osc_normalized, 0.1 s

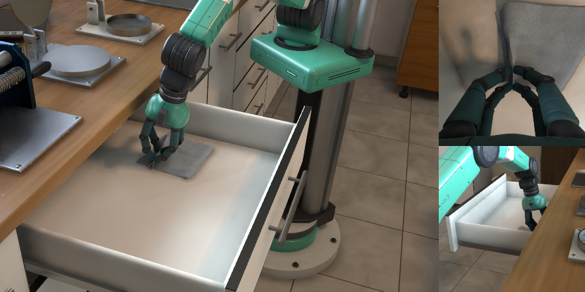R 671 220 765, 18 -15 -97, -61 76 -22, 0, tips 18 -5 148, 18 10 148, -18 9 149, -18 -6 149. Camera 1143 1090 1433, -50 -67 -55, -82 57 5

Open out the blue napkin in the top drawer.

[-0.010, 0.023, 0.055, 0.003, 0.019, -0.028, 1.00, 0.000, 0.000, 0.000, 0.000, 0.000, 0.000, 0.000, 0.000, 0.000, 0.000, 0.000, 0.000]
